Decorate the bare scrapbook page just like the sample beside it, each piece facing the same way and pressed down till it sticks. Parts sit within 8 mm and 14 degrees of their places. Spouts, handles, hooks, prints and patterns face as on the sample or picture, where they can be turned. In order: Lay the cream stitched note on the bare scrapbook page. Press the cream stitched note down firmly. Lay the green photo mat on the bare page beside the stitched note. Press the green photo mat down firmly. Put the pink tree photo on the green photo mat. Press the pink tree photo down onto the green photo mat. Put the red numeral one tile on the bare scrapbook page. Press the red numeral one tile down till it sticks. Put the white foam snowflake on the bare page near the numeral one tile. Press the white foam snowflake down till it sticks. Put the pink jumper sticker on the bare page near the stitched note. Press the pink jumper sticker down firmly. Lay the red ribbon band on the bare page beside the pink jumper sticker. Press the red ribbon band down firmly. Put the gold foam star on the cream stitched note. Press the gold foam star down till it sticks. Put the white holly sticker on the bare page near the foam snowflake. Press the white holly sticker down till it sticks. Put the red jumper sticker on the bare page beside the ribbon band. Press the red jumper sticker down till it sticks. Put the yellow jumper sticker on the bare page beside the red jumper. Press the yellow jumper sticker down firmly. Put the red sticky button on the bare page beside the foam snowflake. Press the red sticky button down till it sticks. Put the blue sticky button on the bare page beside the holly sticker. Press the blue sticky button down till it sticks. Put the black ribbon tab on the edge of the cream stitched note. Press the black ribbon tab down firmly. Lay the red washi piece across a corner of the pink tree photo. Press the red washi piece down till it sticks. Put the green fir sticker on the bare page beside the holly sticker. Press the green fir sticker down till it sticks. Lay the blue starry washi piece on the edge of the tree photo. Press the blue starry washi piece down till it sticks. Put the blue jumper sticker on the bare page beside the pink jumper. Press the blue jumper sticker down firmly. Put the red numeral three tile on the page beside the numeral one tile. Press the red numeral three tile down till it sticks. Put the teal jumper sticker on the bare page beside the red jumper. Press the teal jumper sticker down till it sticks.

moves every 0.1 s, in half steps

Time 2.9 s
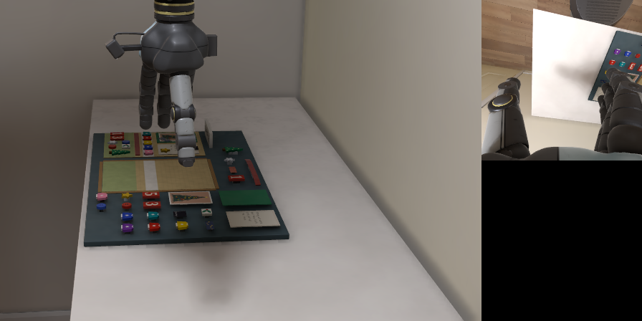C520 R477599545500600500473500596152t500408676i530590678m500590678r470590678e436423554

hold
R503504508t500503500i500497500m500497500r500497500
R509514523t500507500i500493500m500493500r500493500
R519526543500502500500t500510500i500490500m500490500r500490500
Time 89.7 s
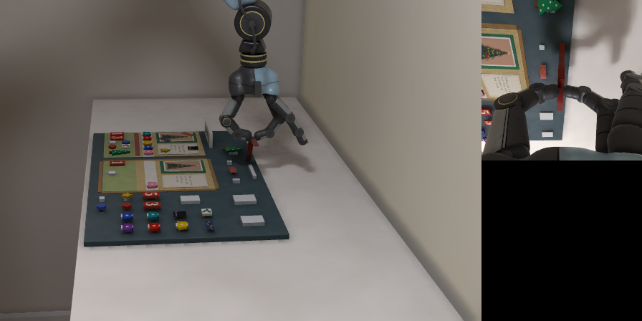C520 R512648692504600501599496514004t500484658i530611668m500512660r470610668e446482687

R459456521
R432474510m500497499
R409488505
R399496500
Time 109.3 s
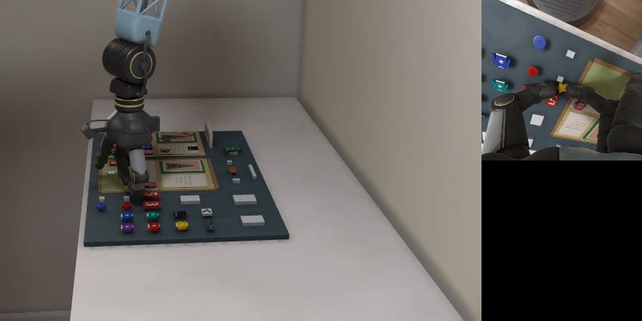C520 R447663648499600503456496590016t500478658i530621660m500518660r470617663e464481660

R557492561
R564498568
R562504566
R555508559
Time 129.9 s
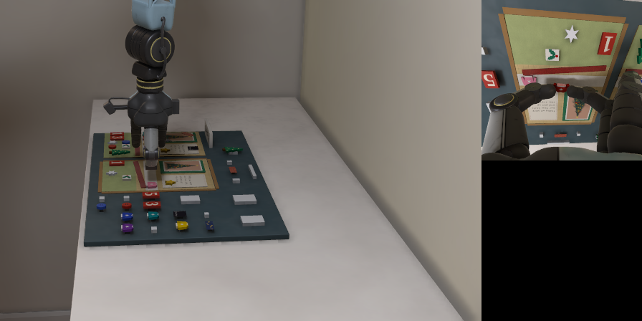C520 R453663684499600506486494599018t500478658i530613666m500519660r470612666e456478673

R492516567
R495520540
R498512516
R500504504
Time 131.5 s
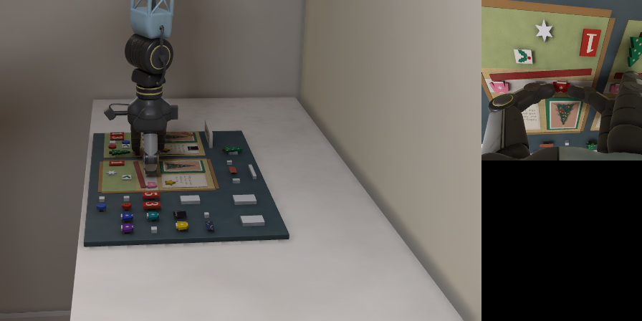C520 R452669691499600506485494599021t500476658i530613667m500520660r470614665e452485680

Rt500497500
Rt500498500r500498502
Rr500497502
hold
Rr500497502
Rr500497502
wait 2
R500494500
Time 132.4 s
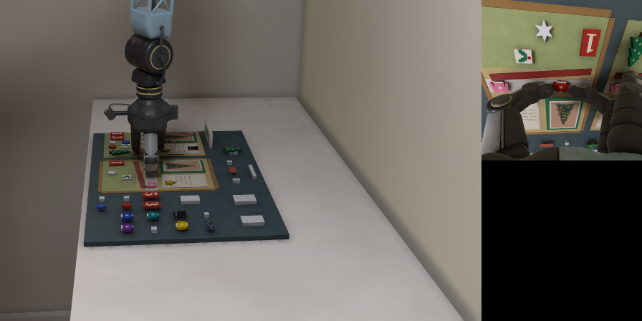C520 R452669691499600507485493599026t500473658i530613667m500523660r470613665e452485679

R500490498t500502500i500511490m500498500r500510493
R498488498500500500500t500506500m500495500r500512491
R496488498502500500500
Rm500495500
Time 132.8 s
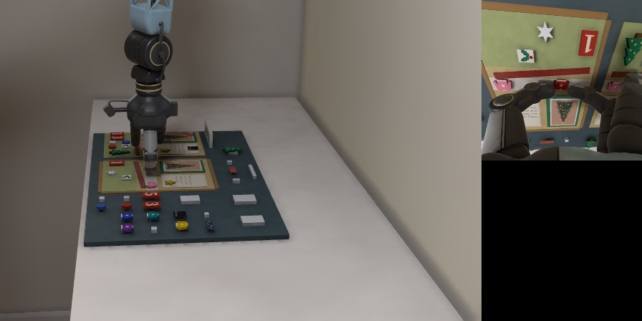C520 R451667691499600507485493599019t500477658i530618662m500519660r470623658e452482679

R498500498t500504500m500495500
R500504500m500495500
R500504500t500504500m500495500
Rt500504500m500495500
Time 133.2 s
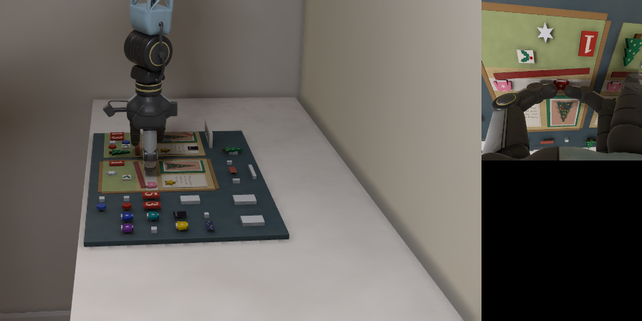C520 R451667691499600507485493599009t500481658i530619662m500514660r470624657e452483679

R500502500t500504500m500495500
R500502500t500505499m500495500
R500504500t500505499m500496500
Rt500505499
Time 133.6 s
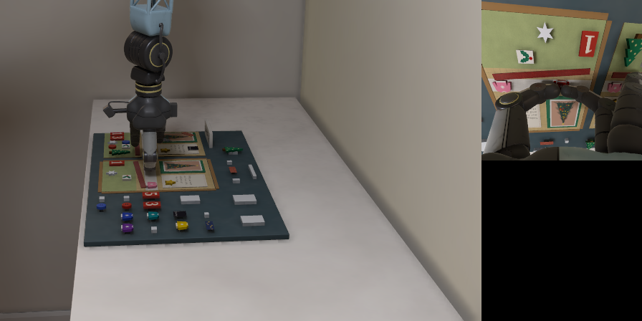C520 R451667691499600507485493599000t500485658i530619662m500508660r470624657e452483679

R500504498t500504500
R500508498t500502500
R500514498t500500499i500505496m500498499r500499501
R500520500502500500500i500504496r500497502
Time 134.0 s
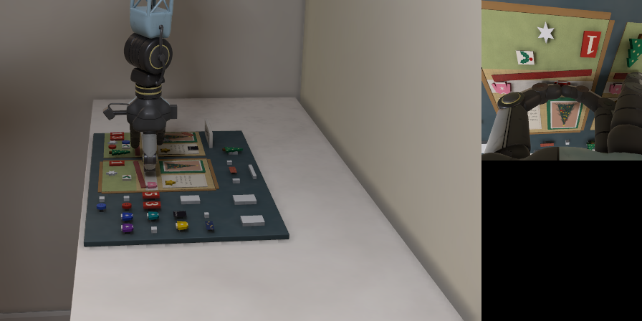C520 R451669691499600507486493599000t500489657i530619662m500508660r470624657e453485679

R500526500r500497503
R500526500i500502498
Rr500498502
hold
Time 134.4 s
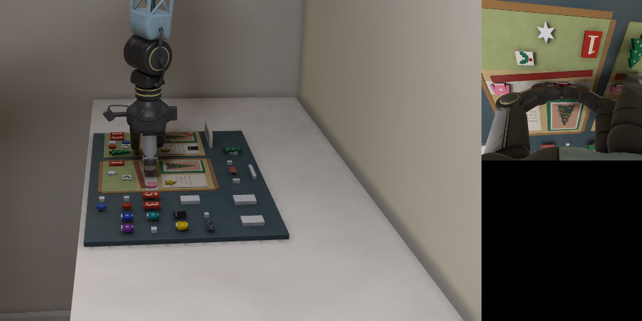C520 R451669691499600508486492599000t500488654i530618663m500508658r470622660e453485678

hold
R500506500i500503497
R500490500t500498504m500501502r500502498
R503476494500506500500t500493503m500508502r500504497
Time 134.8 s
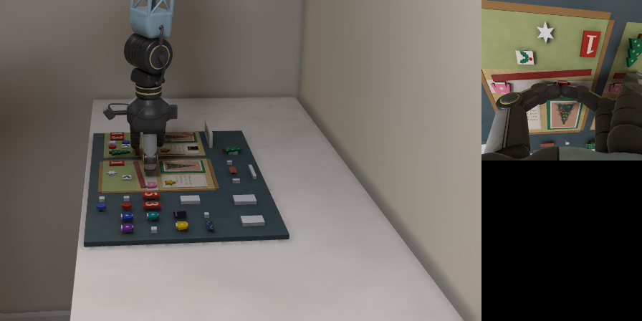C520 R451668691499600508486492599000t500487657i530617664m500509660r470621660e453484678

R504464482500512500500t500490501i500504497m500513500r500504496
R511470463500520500500t500488501m500514500
R517482448500526502500i500505496
R519492440500532502500t500495500i500505496
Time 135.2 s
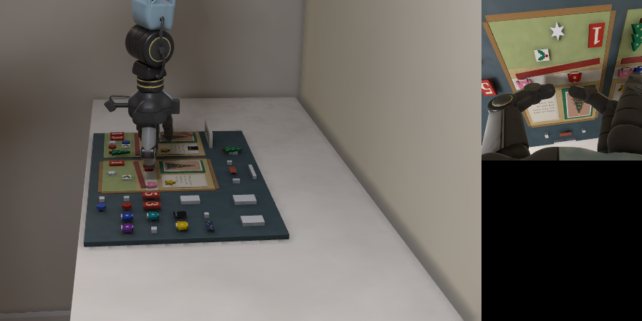C520 R454662682500600508503492600024t500476658i530620661m500523660r470624657e456478672

R518498436498536500500i500505496e533498444
R518500434498538500500e531502445
R520500434498536500500
R520500434498536500500
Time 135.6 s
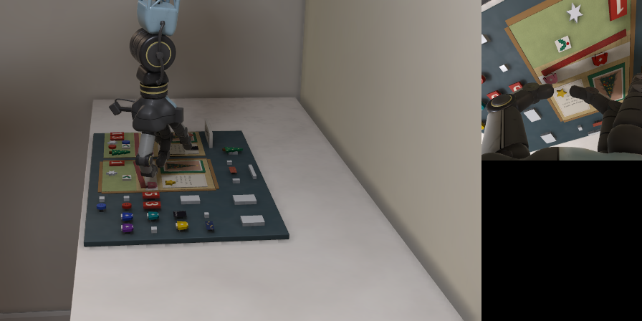C520 R458662669502600506527493596026t500474658i530624658m500524660r470624657e462478661

R520502434500536502500
R520500434500536502500
R520500432498536500500
R520500434498536500500
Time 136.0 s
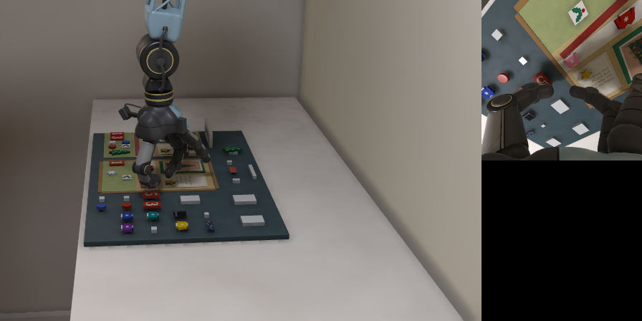C520 R463662655503600505552494585026t500474658i530624657m500524660r470624657e468478647

R518500436500536500500
R520500434500536502500
R521500432498536502500
R520500434498536500500
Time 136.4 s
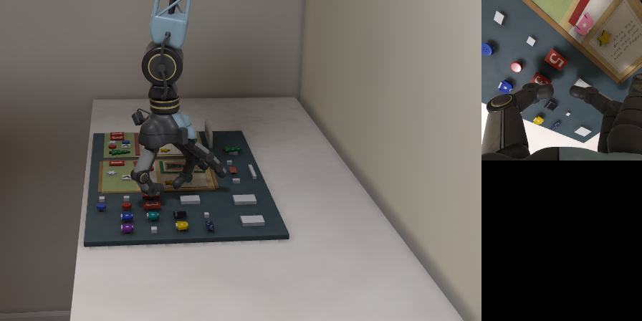C520 R467662638504600503576495565026t500474658i530624657m500524660r470624657e473478633

R520500436500536500500
R520500434500536502500
R521500432500536502500
R520500436500536500500
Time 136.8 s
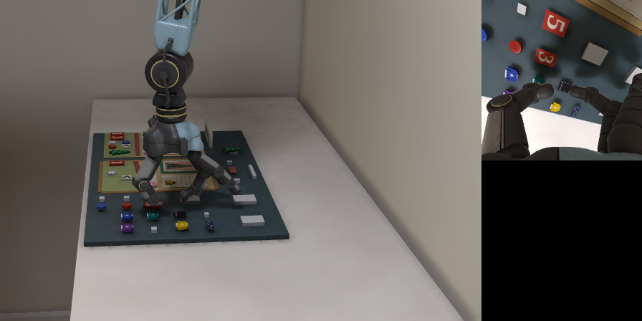C520 R472662624503600502591496541026t500474658i530624657m500524660r470624657e475478618

R520500436498536500500
R520502438498534502500
R517504444500532502500
R513508457500524500500
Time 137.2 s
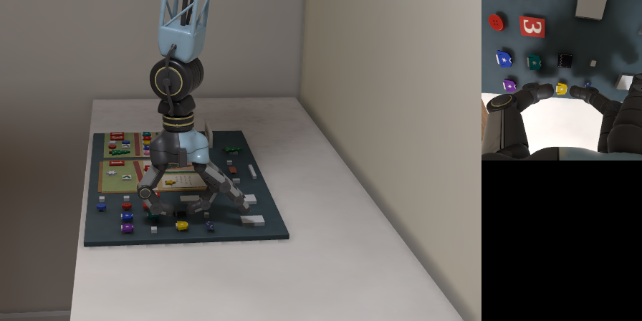C520 R475663612503600501598497520026t500474658i530624657m500524660r470624657e476478605

R508510471500514500500
R504508486500506500500
hold
hold
hold
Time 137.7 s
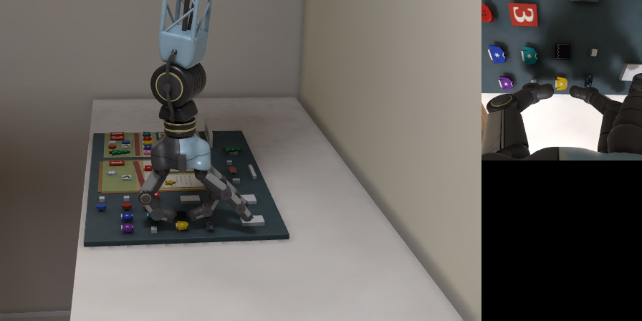C520 R476664608503600501599497513026t500474658i530624657m500524660r470624657e476480601

R500506500
R500512502
R500514502
R500512500
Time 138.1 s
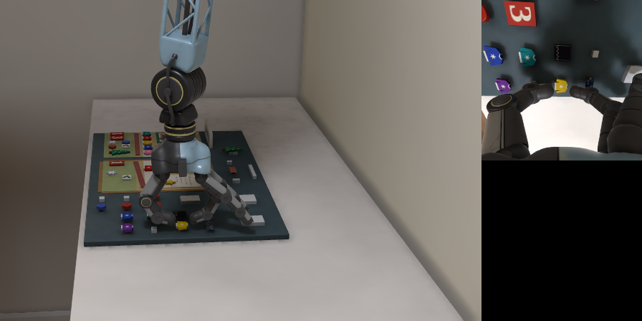C520 R477667609503600501599497513026t500474658i530624657m500524660r470624657e476482602

R498508500
hold
hold
Rt500503500m500498500
Rt500506500m500495500
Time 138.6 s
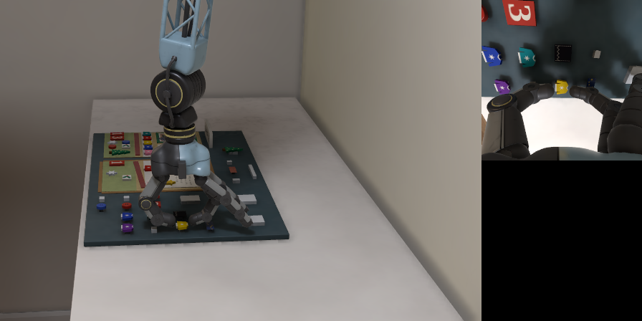C520 R476667608503600501599497513025t500475658i530624657m500523660r470624657e477483601

hold
Rt500504500m500495500
Rt500503500m500495500
Rt500498500m500499500
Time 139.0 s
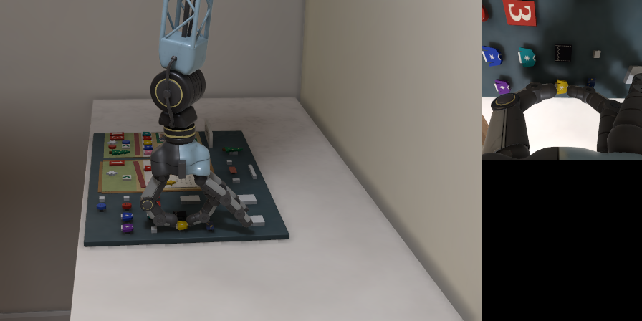C520 R476667608503600501599497513016t500479659i530624657m500519661r470624657e477483601

Rt500499499i500498502m500499499r500499502
Ri500497503r500498502
Rt500501499m500498499r500496504
Rr500495504
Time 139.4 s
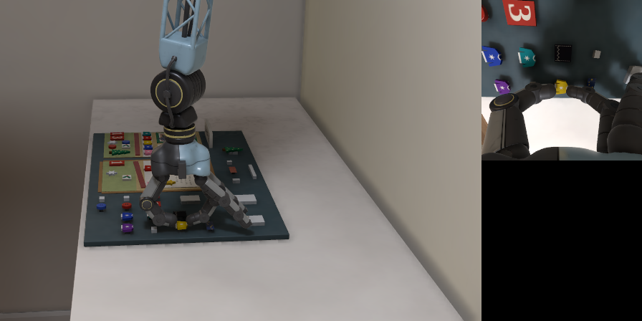C520 R476667609503600501599497513017t500478658i530622659m500518660r470623659e477483601

hold
Rr500497502
R500498500
R500492500r500499501
R498484504
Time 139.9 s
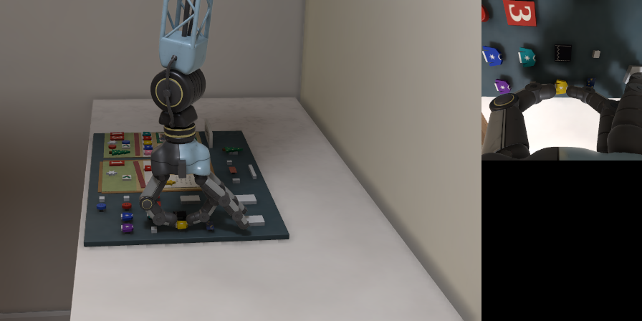C520 R476667609503600501599497513016t500478658i530621660m500518660r470618662e476482601

R494478513
R489480539
R482484562e497486556
R474492583e497494572
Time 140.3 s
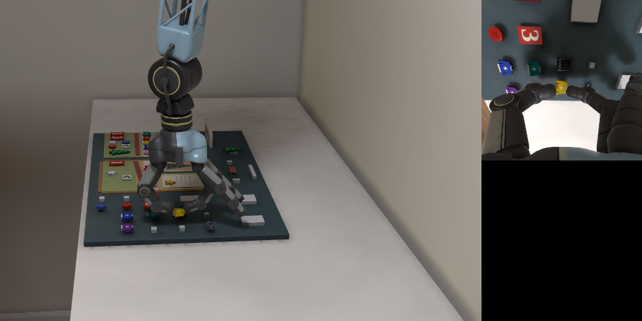C520 R474663616503600501599497513016t500478658i530621660m500518660r470618663e476478608

R470498593e494500584
R468500597e491504588
R468500597e487502591
R470500597500498500500e482502595
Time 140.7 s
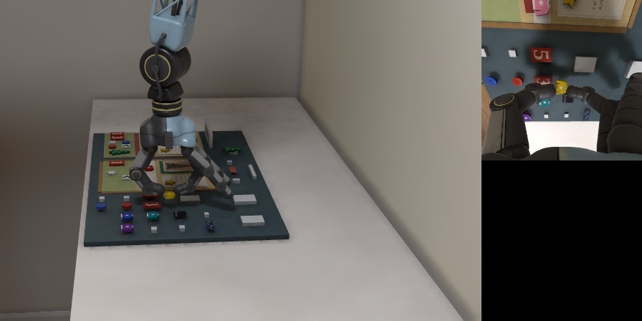C520 R468662634503600501599497513016t500478658i530621660m500518660r470618663e474478627

R468502597e478502596
R470500597e474500596
R470500595e470500593
R470500595e464500594
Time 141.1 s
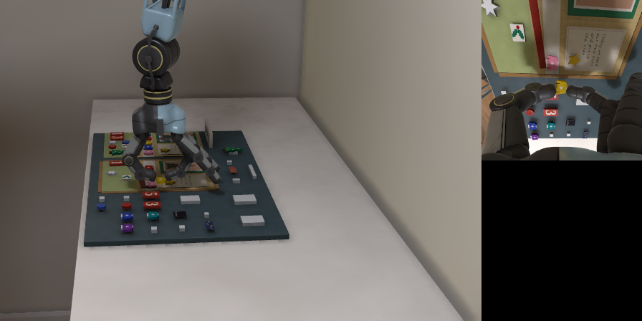C520 R461662658503600501599497514016t500478658i530621660m500518660r470618663e468479648

R470500595e458500596
R471502589500498500500e457502589
R474508579e458508581
R481516556e468516561
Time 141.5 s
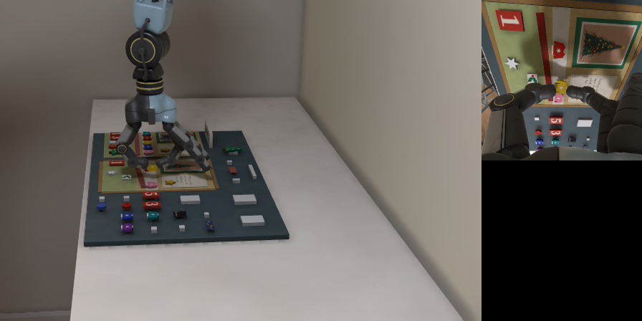C520 R455663677503600500599497514016t500478658i530621660m500518660r470618663e459479668

R490520533e484520532
R496512514500500500500e497514508
Re502504496
hold
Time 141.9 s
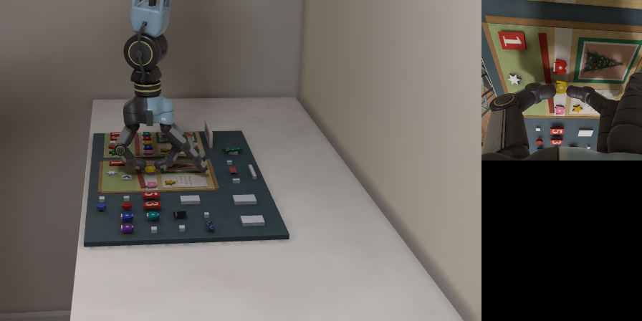C520 R453666682503600500599497514016t500478658i530621660m500518660r470618663e456482672

hold
R500506500
R500512500
R500514498
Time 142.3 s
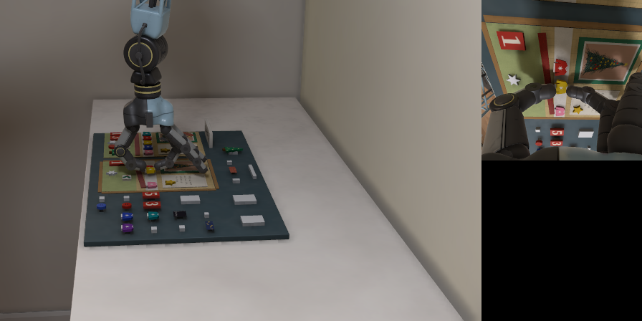C520 R453667682503600500599497514016t500478658i530621660m500518660r470618663e457483672

R500510498t500501500
R500506500m500499500
Rt500499500m500501500
hold
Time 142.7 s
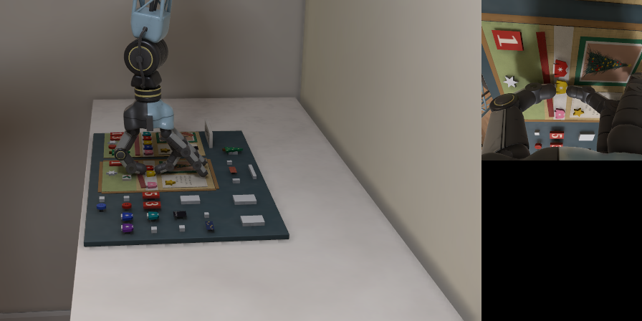C520 R453669682503600500599497514017t500478658i530621660m500518660r470618663e457485672

Rt500498500m500502500
Rt500498500i500501499m500504500r500503498
Ri500502498m500503500r500505496
Ri500503497r500505496
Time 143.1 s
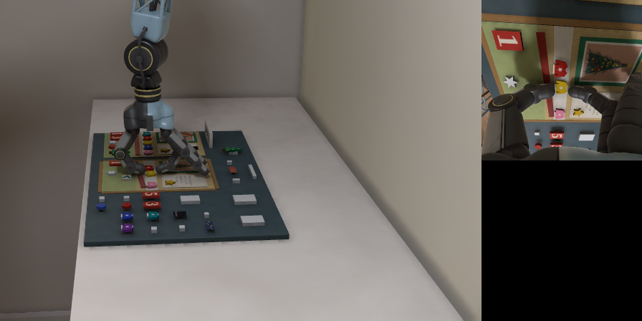C520 R453669682503600500599497514022t500476658i530621660m500521660r470621660e457485672

Rr500503497
Ri500505496r500503497
Rr500503497
Ri500503497r500504496
hold
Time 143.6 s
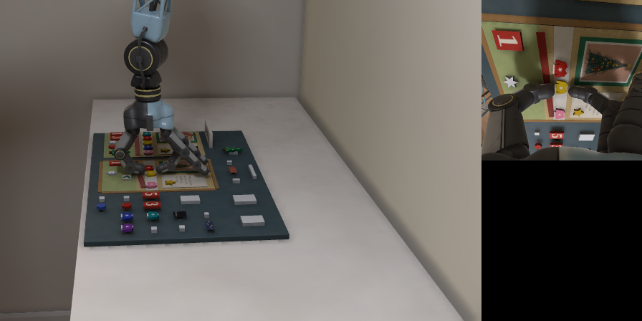C520 R453669682503600500599497514022t500476658i530624657m500522660r470621660e457485672

hold
R500496500r500503497
R500492500t500502500m500498500
R500490500500500498500t500505500m500495500
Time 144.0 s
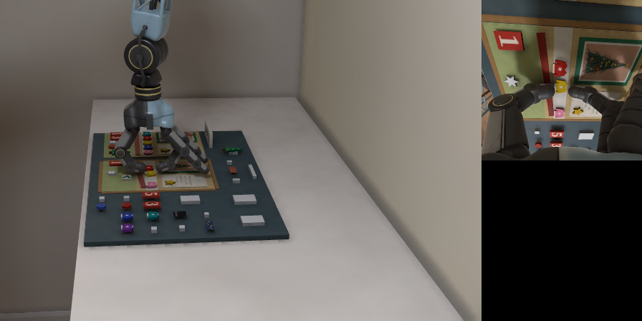C520 R453668682503600500599497514022t500476658i530625657m500521660r470621660e457484672

R498494500501500494500
R498496498501500494500t500504500m500495500
R498496498501500494500t500503500m500495500
R500498500t500503500m500495500
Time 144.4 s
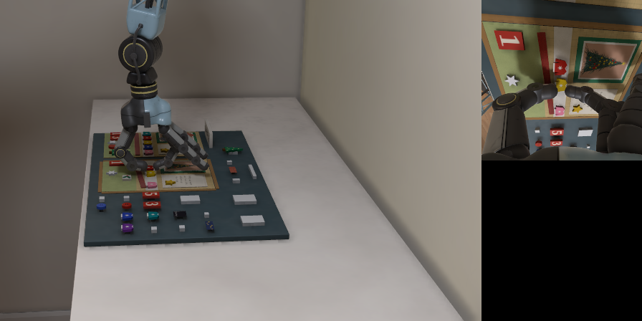C520 R453667682508600501599492514010t500481658i530625657m500515660r470621661e458483670

R498502500t500504500m500495500
R500504500t500504500m500495500
Rt500504500m500495500
R500502498t500504500m500496500
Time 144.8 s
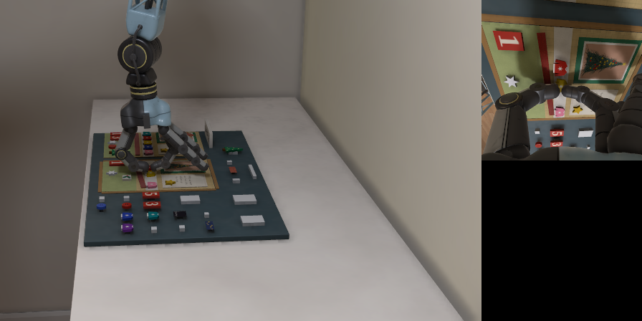C520 R453667682508600501599492514000t500485658i530625657m500509660r470621661e459484669

R500502500t500505500m500497500
R500502500t500505500
R500504500t500500499i500499501m500498499
R500510500t500500499i500498502r500503497
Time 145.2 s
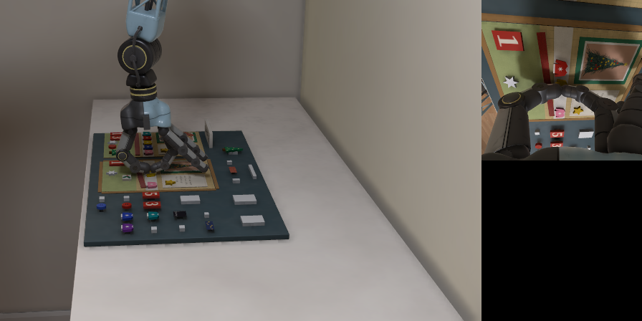C520 R453668682508600501599492514000t500488658i530624657m500508661r470621661e459485669

R500514500t500500499i500497503r500502498
R498520500i500497503
R498526500i500498501
R500526500r500503497
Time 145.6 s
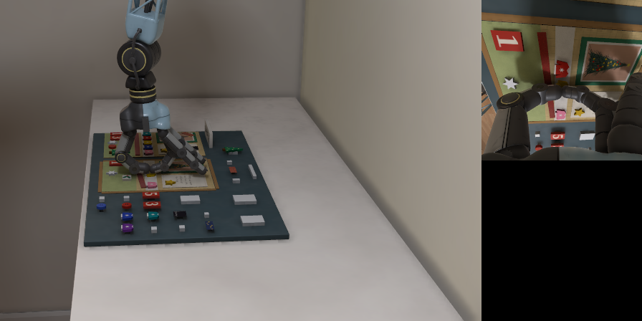C520 R453669682508600501599492514000t500489655i530620661m500508658r470619662e459486669

Ri500501499
hold
hold
R502508500i500505496m500498502r500503497
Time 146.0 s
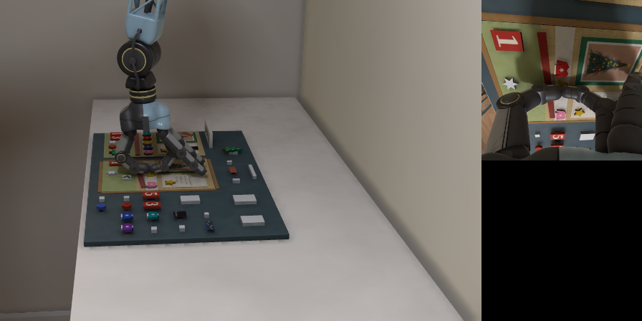C520 R453669682508600501599492514000t500489655i530620662m500508658r470617663e459486669

R502490498t500498503i500505496m500501502
R499476488500504500500t500493503i500504496m500508502r500503497
R497468471500508500500t500489501m500512500r500505496
R493472441500516500500i500503497m500511500
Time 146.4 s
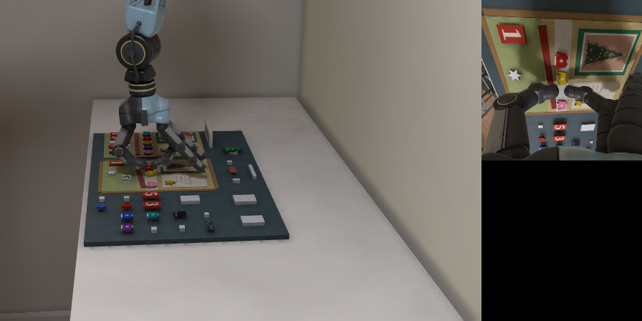C520 R453664678508600501599492510012t500481658i530621661m500516660r470616664e460482666

R488482416500524500500t500493500i500503497
R486492402500530500500r500505496
R487496396500532502500r500505496
R485500395502532502500i500503497m500501500r500505496
